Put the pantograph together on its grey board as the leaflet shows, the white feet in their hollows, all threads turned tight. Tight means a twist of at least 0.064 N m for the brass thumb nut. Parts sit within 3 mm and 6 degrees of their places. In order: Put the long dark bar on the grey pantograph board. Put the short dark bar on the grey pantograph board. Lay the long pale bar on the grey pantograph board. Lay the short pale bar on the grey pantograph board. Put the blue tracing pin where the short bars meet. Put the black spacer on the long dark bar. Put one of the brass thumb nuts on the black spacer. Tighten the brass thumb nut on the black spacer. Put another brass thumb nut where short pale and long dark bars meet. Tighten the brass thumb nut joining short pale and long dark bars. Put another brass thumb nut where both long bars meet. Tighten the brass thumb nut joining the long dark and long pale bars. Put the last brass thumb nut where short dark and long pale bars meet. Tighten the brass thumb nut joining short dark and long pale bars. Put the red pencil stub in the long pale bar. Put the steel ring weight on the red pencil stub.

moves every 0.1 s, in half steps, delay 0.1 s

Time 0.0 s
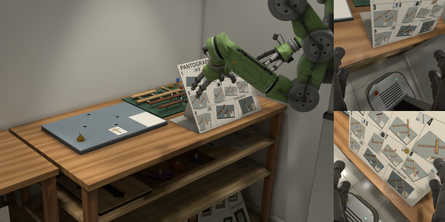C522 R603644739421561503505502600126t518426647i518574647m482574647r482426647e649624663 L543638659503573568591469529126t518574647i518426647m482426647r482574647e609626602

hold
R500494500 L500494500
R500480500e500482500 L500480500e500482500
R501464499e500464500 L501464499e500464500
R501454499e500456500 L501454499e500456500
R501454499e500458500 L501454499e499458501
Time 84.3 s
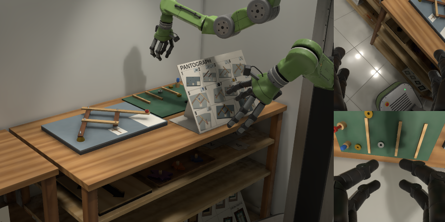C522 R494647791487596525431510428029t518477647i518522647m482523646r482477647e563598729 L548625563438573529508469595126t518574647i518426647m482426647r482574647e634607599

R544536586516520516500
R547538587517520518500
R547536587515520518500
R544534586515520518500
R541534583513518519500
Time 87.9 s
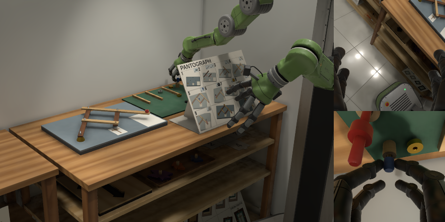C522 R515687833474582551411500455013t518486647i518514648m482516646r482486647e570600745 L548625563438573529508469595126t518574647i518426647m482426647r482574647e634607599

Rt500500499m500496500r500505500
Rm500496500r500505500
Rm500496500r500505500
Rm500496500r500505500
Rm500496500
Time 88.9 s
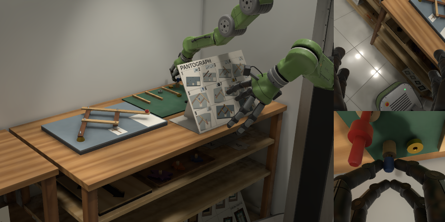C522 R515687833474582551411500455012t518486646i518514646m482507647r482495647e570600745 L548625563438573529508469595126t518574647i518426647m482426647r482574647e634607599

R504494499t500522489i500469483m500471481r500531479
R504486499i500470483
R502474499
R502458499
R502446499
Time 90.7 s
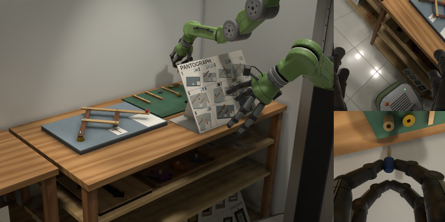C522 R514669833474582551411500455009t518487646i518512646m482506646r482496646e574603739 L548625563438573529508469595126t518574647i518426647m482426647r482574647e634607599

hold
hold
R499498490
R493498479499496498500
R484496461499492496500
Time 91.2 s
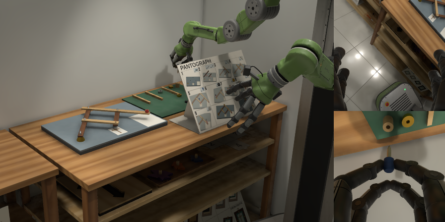C522 R514669832474582551411500454009t518487646i518512646m482506646r482496646e574603738 L548625563438573529508469595126t518574647i518426647m482426647r482574647e634607599

R477496445499488496500
R468496426497484497500
R462496414496480495500
R460496408496478495500
R460496408497478497500
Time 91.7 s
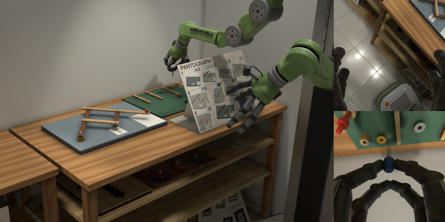C522 R505668813471584545419503442009t518487646i518512646m482506646r482496646e575607729 L548625563438573529508469595126t518574647i518426647m482426647r482574647e634607599

R460496408497478497500
R459496406495478498500e503512467
R458498409495478498500e501510472
R457498407497476497500e499506473
R457496407497476497500e500504475
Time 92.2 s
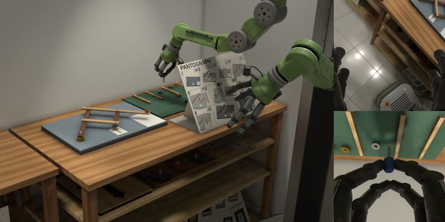C522 R493668787465587536433504426009t518487646i518512646m482506646r482496646e577610719 L548625563438573529508469595126t518574647i518426647m482426647r482574647e634607599

R460496408497478499500
R459496406497478499500
R459496406497478499500
R460498408496478499500
R460498408496476501500
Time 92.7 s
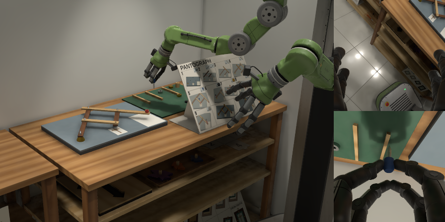C522 R481667761461588527450504414009t518487646i518512646m482506646r482496646e576611713 L548625563438573529508469595126t518574647i518426647m482426647r482574647e634607599

R460496408498476501500
R460496408498478501500
R458496409498478501500
R457498407499476503500
R459496406499476503500
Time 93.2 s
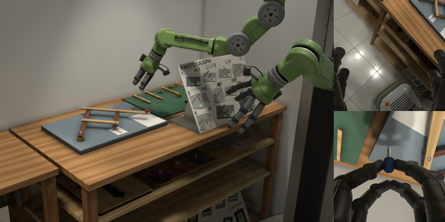C522 R469667736456588517469503405009t518487646i518512646m482506646r482496646e572610708 L548625563438573529508469595126t518574647i518426647m482426647r482574647e634607599

R460496408499478503500
R460496408499478504500
R460496408499478504500
R460496408499478504500
R460496408499478504500
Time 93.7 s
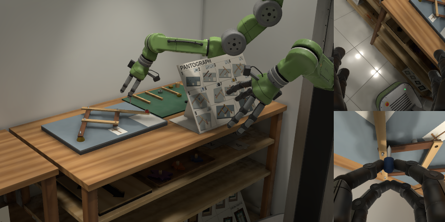C522 R457666710451587507490502401009t518487646i518512646m482506646r482496646e565608703 L548625563438573529508469595126t518574647i518426647m482426647r482574647e634607599

R463496416499478504500
R465498423499480504500
R472506438499484504500
R481516451501488504500
R490526470
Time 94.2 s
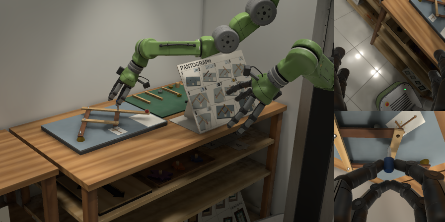C522 R447668689447585499507503400009t518487646i518512646m482506646r482496646e557604697 L548625563438573529508469595126t518574647i518426647m482426647r482574647e634607599

R495532485499496503500
R500528494
R503516501
R503506501
hold
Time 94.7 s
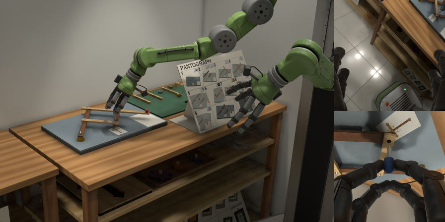C522 R445675685446584497510503401009t518487646i518512646m482506646r482496646e553603695 L548625563438573529508469595126t518574647i518426647m482426647r482574647e634607599

hold
hold
R503502501
R503508503499500503500
R503510503
R503510501498500501500
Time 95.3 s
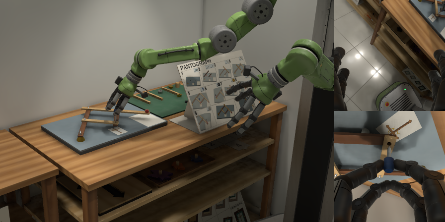C522 R445676686446584497510503401009t518487646i518512646m482506646r482496646e554603696 L548625563438573530508469595126t518574647i518426647m482426647r482574647e634607599

R502510499
R503514501
R504516501
R502518499
R502518499
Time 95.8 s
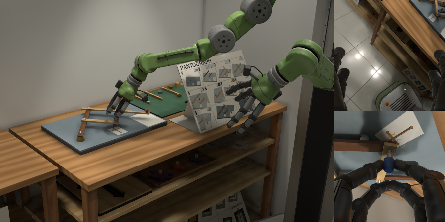C522 R445680686446584496510502400009t518487646i518512646m482506646r482496646e553603696 L548625563438573529508469595126t518574647i518426647m482426647r482574647e634607599

R503516501
R503510501
R504508501
hold
hold
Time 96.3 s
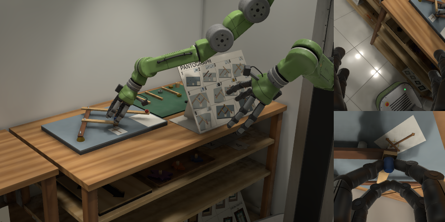C522 R445684686446584496510502400009t518487646i518512646m482506646r482496646e551603696 L548625563438573529508469595126t518574647i518426647m482426647r482574647e634607599

hold
Rt500511495i500484493m500485492r500516491
Rt500501500i500499500m500499500r500501500
Rt500499500i500501500m500501500r500499500
Rt500498500i500501500m500501500r500499500
Rt500498499i500501499m500501499r500499499
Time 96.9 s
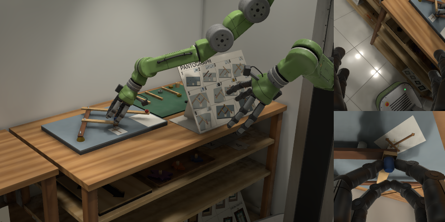C522 R445684686446584496510502400012t518486646i518514647m482508646r482495647e551603696 L548625563438573529508469595126t518574647i518426647m482426647r482574647e634607599

Rt500498499i500502499m500502499r500498499
Rt500491500i500509500m500512500r500488500
Rt500491501m500514501r500484501
Rt500494501i500506501r500486501
Rt500499500
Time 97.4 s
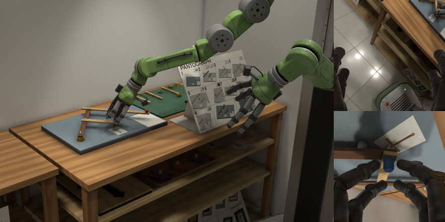C522 R445684686446584496510502400027t518478646i518521646m482517646r482486646e551603696 L548625563438573529508469595126t518574647i518426647m482426647r482574647e634607599

Rt500501500
hold
hold
R502488499
R502476499
R502456499
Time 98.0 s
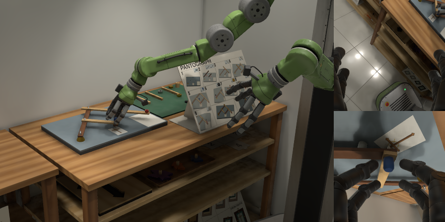C522 R445684686446584496510502400030t518477646i518523647m482523647r482478647e551603696 L548625563438573529508469595126t518574647i518426647m482426647r482574647e634607599

R503444501
R503444501
R503452501
R502466499
R500478500
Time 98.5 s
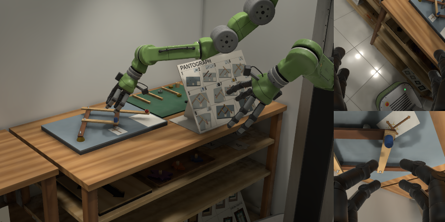C522 R446671686446584496510502400030t518477646i518523647m482523647r482478647e555604696 L548625563438573530508469595126t518574647i518426647m482426647r482574647e634607599

hold
hold
R502496499
hold
Rm500501500r500499500
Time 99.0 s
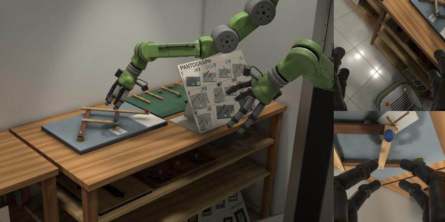C522 R445668686446584496510502400030t518477646i518523647m482523647r482478647e555604696 L548625563438573530508469595126t518574647i518426647m482426647r482574647e634607599

R503498501t500493503i500507502m500508502r500492502
Rt500480504i500524504m500524504r500476504
Rt500460503i500540502m500540502r500460502
Rt500457498i500542498m500542498r500460498
Rt500471497i500531496m500531496r500469496
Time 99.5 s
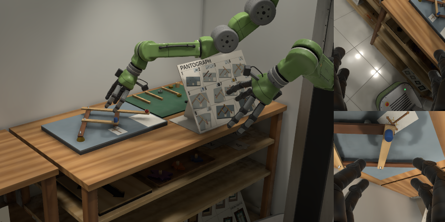C522 R445668686446584496510502400087t519448651i518551651m482551651r482449651e556604696 L548625563438573530508469595126t518574647i518426647m482426647r482574647e634607599

Rt500485496m500516496
Rt500494498r500493498
hold
hold
R505498509500502500500t500505500i500497500m500497500r500502500
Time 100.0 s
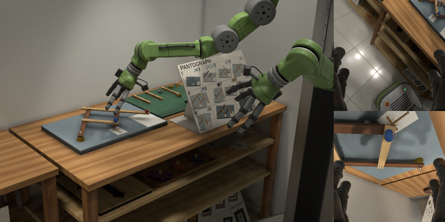C522 R445668686446584496510502400126t519425647i518574647m482574647r482427647e556604696 L548625563438573529508469595126t518574647i518426647m482426647r482574647e634607599

R510500522497504499500t500511500i500492500m500492500r500508500
R519500542496506495500t500512500i500489500m500488500r500511500
R528502562494510494500t500510500i500490500m500489500r500511500
R535504579493512492500t500508500i500490499m500489500r500510499
R540504592492514490500t500506500i500490499m500489500r500510499
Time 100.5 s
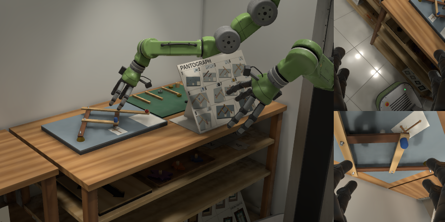C522 R450669696448586496504498400107t519439647i518562647m482561647r482439647e558605699 L548625563438573530508469595126t518574647i518426647m482426647r482574647e634607599

R544506597492516490500t500505500i500490500m500489500r500511500
R542504598492518490500t500505500i500489500m500489500r500512500
R541504596492518490500t500506499i500488497m500489496r500512496
R541504594494516489500t500508499i500489494m500489492r500512492
R537504583494514489500t500508500i500488488m500488487r500512486
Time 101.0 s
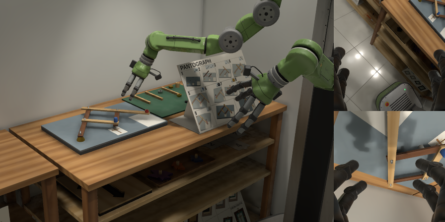C522 R462671723456590497488490401080t518448646i518544645m482544645r482457645e564607708 L548625563438573530508469595126t518574647i518426647m482426647r482574647e634607599

R531502572495512491500t500509497i500488486m500488487r500512487
R526502557498510494500t500509494i500489490m500489491r500511492e500504519 Le499498498
R522502545498508494500t500509491i500489495m500489496r500510497
R515500531499506496500t500511487i500492498m500496499r500503499
R510498518499504498500t500511490i500495499m500495500r500505499
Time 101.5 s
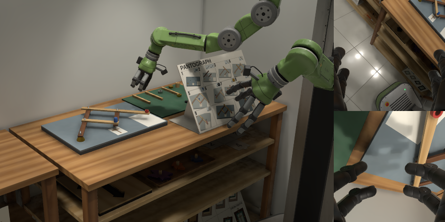C522 R469672739462592497478488403048t518463639i518527631m482526631r482474631e565607714 L548625563438573530508469595126t518574647i518426647m482426647r482574647e634607599

R506498506t500509494i500497500
Rt500506498i500499500
R502498499t500505499r500501500
Rt500495502i500497499m500497499r500503499
Rt500503500i500499500m500500499r500500501
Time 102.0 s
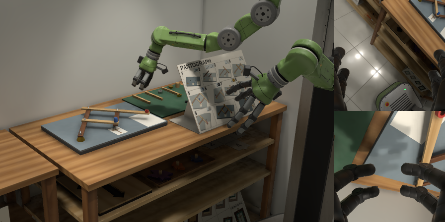C522 R469672741462593497476488404032t518475631i518523631m482523631r482477630e565606715 L548625563438573529508469595126t518574647i518426647m482426647r482574647e634607599

Rr500500501 B505502499
Ri500501500m500501500r500499500 B514505497
Ri500501500 B524508494
B533511492
B541514491
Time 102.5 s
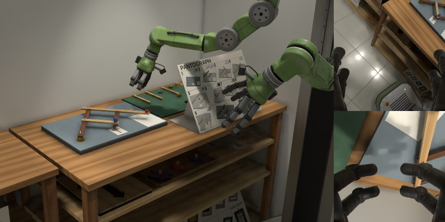C522 R466671738462592498475487404029t518477631i518523630m482523630r482477630e561606711 L543624560438573530510469595126t518574647i518426647m482426647r482574647e630607595

B547516490
B551517489
B553518489
B552518489
B549516489
